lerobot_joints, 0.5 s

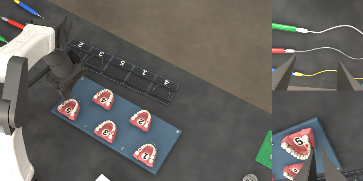R joints 28 14 106 56 103 34, 337 -167 43, 17 -16 -97, 13 98 -14, 13. L joints 1 26 74 81 89 1, 399 293 113, -2 -1 -100, -1 100 -1, 75. Camera 19 -637 931, 44 31 -84, 62 -79 4
{"right_j1.pos": 28.2, "right_j2.pos": 13.7, "right_j3.pos": 106.4, "right_j4.pos": 55.5, "right_j5.pos": 103.0, "right_j6.pos": 34.4, "right_grip.pos": 17, "left_j1.pos": 0.8, "left_j2.pos": 26.1, "left_j3.pos": 74.4, "left_j4.pos": 80.6, "left_j5.pos": 89.4, "left_j6.pos": 1.2, "left_grip.pos": 100}

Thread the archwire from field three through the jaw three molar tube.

{"right_j1.pos": 25.0, "right_j2.pos": 17.9, "right_j3.pos": 93.7, "right_j4.pos": 58.8, "right_j5.pos": 100.8, "right_j6.pos": 24.7, "right_grip.pos": 17, "left_j1.pos": 0.8, "left_j2.pos": 26.1, "left_j3.pos": 74.4, "left_j4.pos": 80.6, "left_j5.pos": 89.4, "left_j6.pos": 1.2, "left_grip.pos": 100}
